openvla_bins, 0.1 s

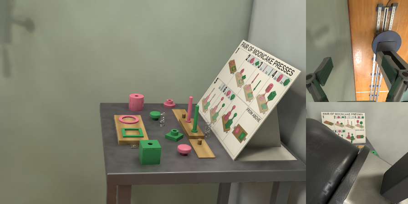R -537 -233 1305, -7 94 33, 16 34 -93, 96. Camera 512, 7 -94 -33

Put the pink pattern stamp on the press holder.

140 129 130 128 128 128 247
